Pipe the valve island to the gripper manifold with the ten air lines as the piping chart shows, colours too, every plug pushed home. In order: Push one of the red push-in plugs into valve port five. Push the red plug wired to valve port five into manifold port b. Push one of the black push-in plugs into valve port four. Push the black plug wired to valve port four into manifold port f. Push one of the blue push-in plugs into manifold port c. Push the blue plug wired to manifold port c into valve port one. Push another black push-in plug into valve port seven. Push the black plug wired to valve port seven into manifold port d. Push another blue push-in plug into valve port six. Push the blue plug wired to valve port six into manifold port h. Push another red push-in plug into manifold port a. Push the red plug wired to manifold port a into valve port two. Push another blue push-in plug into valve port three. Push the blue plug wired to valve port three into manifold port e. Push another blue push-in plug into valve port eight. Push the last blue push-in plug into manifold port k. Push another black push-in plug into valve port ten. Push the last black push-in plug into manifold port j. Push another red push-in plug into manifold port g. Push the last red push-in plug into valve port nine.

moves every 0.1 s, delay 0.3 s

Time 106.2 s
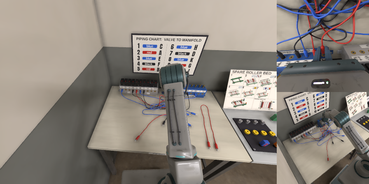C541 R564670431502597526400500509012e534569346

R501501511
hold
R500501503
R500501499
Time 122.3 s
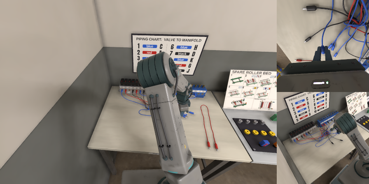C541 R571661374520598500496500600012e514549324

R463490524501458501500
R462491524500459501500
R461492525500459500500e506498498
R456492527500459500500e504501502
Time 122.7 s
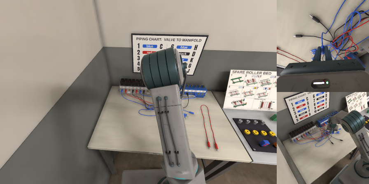C541 R556655384516598512437501578012e516542316

R452492529500462501500e502504506
R450493532500474501500
R448495534501487501500
R446497534501495500500
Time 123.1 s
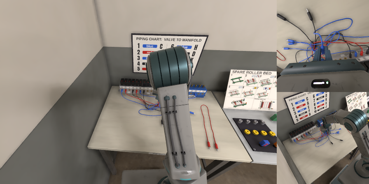C541 R537651395506598518404501527012e519541315

R447498534
R448499535500500500500
R448501535
R448505535
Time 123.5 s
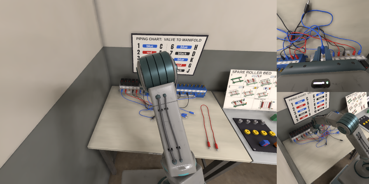C541 R514649410502598519400500508012e513546321

R450509535
R458518531
R468527526
R483533517
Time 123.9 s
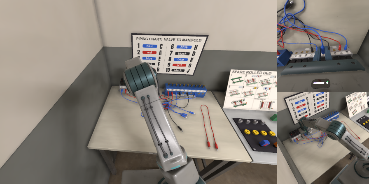C541 R492650425502598519400501508012e502560330

R495535508
R501529503
R501521501
R501512500
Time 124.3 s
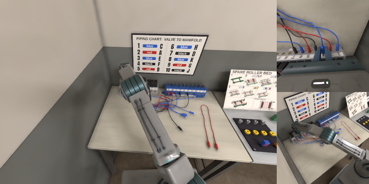C541 R480662435502598519400501508012e496577340

hold
hold
hold
hold
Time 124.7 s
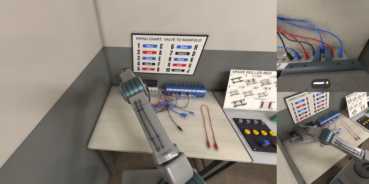C541 R480670435502598519400500508012e496582342

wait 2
R500500506
R501500511
R502500512
R501500511
R501500512
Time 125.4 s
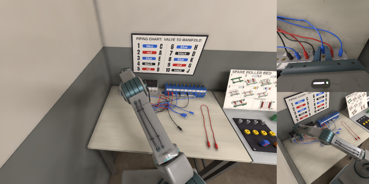C541 R480670436502598519400500508012e496583343

R501500511
hold
R500500507
R500501503
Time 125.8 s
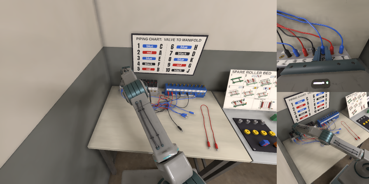C541 R481670440502598518400500509012e498588347

R500501499
hold
R500500499
R500500499
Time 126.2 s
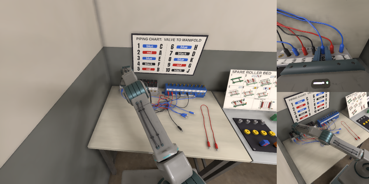C541 R481670441502598518400500508012e498589347

hold
R500500499500500500510
R500500499500500500509
hold
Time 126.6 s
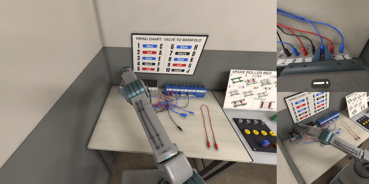C541 R481670440502598520400500508012e498588346

hold
R501497500
R502485499
R505470496500501500509
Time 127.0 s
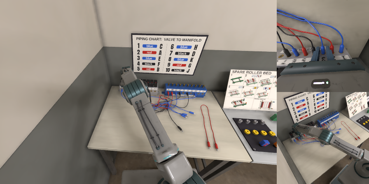C541 R481670440502598520400500508021e498587346

R516461491499503500500e504472489
R529460487498506500500e508467487
R542471484496509501500e514468488
R551484481496510501500
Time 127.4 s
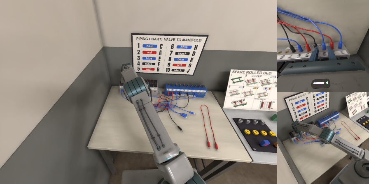C541 R482662439502598520400500509030e498583344

R556494481495511501500
R557497481495511501500
R557499482495512501500
R557499482496512501500
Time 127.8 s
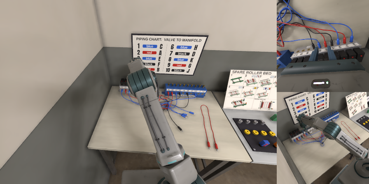C541 R501651431503599514403500522030e503569339

R557499482496512501500
R557500483496511502500
R554500484496510502500
R551500485496509501500
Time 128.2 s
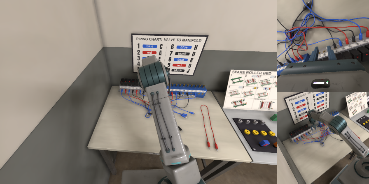C541 R527651423503600507408500540030e513562337

R545499487497508501500e517499502
R539500489498506501500
R531500491
R524500493499502500500
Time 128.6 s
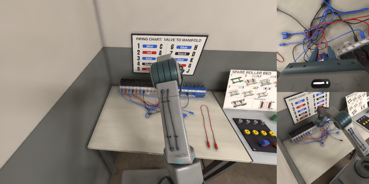C541 R550651416501600501415500553030e524559337

R513500496
R504500499
hold
hold
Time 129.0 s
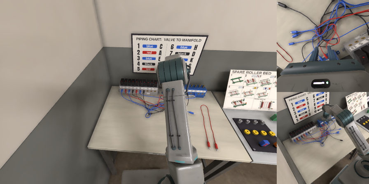C541 R562651413500600500418500557030e530558338

hold
R507505491501512499500
R514510481503525498500
R516510478503532497500
R514509479502533497500
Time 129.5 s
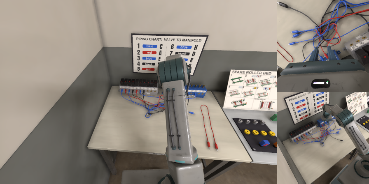C541 R562650413500600500418500557030e530558338

R513509481502533496500
R513508482502534496500
R513508482501534496500e483505501
R513509481500533496500
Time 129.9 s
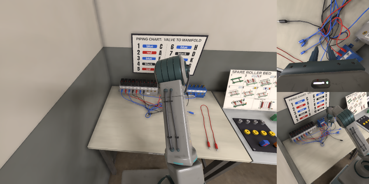C541 R569655404504600502450500586030e527555335

R513508481499533495500
R514508480499533495500
R514510478499533496500
R515511476498532497500
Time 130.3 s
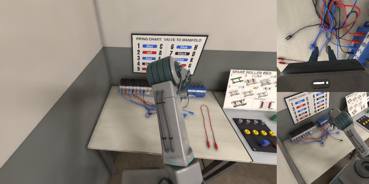C541 R574658396511599500499500600030e521557334

R514510477498524497500
R512508481499515498500
R507504488500507499500
hold
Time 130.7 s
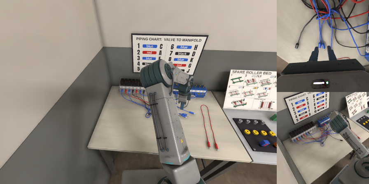C541 R581662387516598492547500588030e516561338

hold
hold
hold
R508511494499500500490
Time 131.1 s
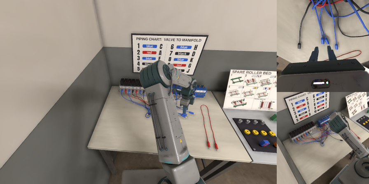C541 R584665381516598489559500581030e516562338

R515521489499499500500
R514526489500498500500
R509526493
R504523496
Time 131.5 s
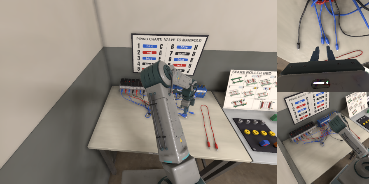C541 R586668379516598488559500581020e517563339

R502517499e502511507
R500509500e500507504
R499503501500500500503e499503502
R496501504
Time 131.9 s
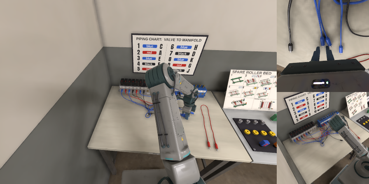C541 R589678377516598488557500582020e521567343

R492501507
R489501509
R488501509
R489501509
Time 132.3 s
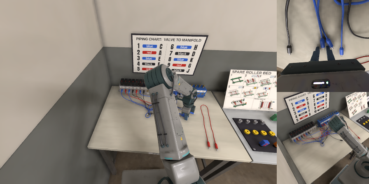C541 R589679378517598488558500582023e520569344

R490501508
R493501505
hold
R499502501
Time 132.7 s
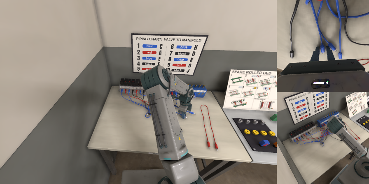C541 R585679381517598488558500582023e518570344

R499502501500500500477
hold
hold
hold
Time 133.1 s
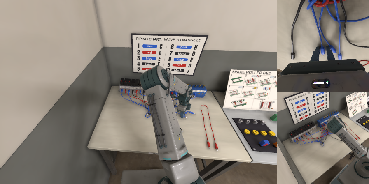C541 R583679382516598488557500582020e517571345

hold
hold
hold
R500486500500497501500
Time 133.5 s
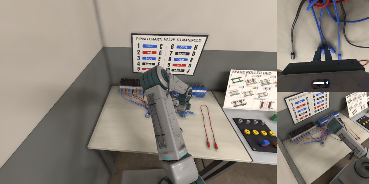C541 R583679382517598488557500582012e517571344

R501471502500493500500
R504464505500483499500
R505466510499472499500
R506471515499467499500
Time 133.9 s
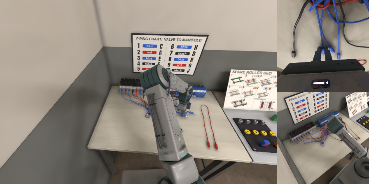C541 R583675382517598489555500584012e517569343

R507476517500467498500
R509482520500467498500
R509487522500467499500
R509490524501467499500
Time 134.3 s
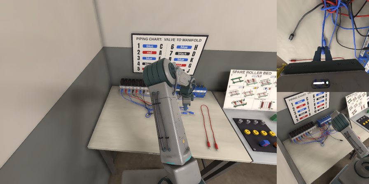C541 R585662387521598496516500599012e519559337

R508492525501467498500
R508493525501467498500
R508495525501467499500e523498500
R507496525502466499500
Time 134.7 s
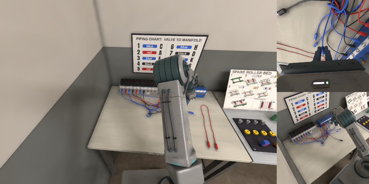C541 R589656397523597508466500594012e527554334

R507498526502466499500
R508500527502467499500
R508503528501467500500
R507509529501466500500
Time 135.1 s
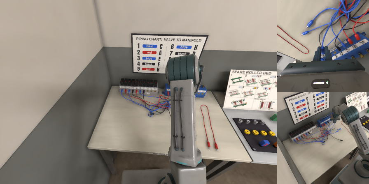C541 R592654408518596520425500566012e537553333

R506516528502469500500
R504525520502480500500
R502531511501491500500
R500528505
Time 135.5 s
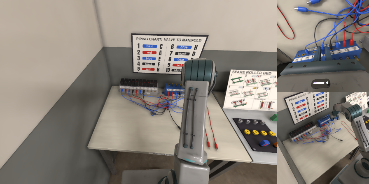C541 R595657421506596527402500521012e551558336

R500522502
R499512500
hold
hold
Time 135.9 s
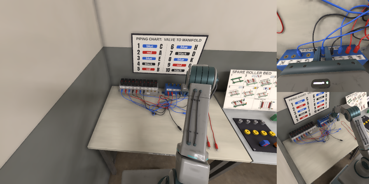C541 R596669425502596529400500508012e559567341

R500500500
hold
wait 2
R501500505
R501500510
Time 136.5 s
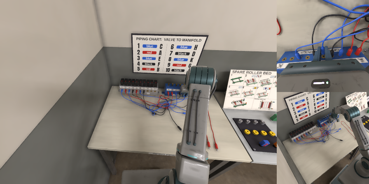C541 R596671425502596529400500509012e559568342

R501500511
R501500513
R502501512501500499500
R502501511
